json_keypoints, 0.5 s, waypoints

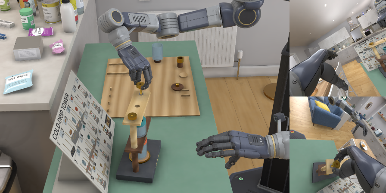R 492 -432 297, 0 0 -100, 23 97 0, 23, tips 15 27 125, 24 64 125, 6 66 125, -10 43 56, -22 41 51. L 712 -67 289, 26 -68 -69, -43 56 -71, 96, tips 15 12 123, 21 -106 124, 4 -106 125, -13 -107 122, -28 -104 102. Base. Camera 1501 203 1013, -72 -44 -54, -50 86 -3
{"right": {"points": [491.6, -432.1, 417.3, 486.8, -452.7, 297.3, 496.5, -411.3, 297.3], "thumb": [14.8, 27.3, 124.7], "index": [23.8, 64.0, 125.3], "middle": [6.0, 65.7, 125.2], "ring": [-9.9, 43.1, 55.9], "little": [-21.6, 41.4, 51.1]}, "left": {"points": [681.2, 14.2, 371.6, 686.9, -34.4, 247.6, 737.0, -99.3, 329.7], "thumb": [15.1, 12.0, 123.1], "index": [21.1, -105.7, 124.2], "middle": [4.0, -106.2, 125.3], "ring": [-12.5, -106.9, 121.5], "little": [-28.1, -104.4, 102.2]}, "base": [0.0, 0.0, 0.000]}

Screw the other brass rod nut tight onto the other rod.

{"right": {"points": [491.2, -429.3, 408.0, 488.1, -442.4, 288.0, 494.3, -416.0, 288.0], "thumb": [15.8, 38.7, 121.6], "index": [22.8, 57.7, 123.5], "middle": [5.9, 60.7, 123.5], "ring": [-10.1, 43.4, 55.7], "little": [-20.9, 40.5, 51.8]}, "left": {"points": [681.3, 14.3, 371.5, 687.0, -34.4, 247.5, 737.1, -99.3, 329.5]}, "base": [-0.1, 0.0, -0.001]}
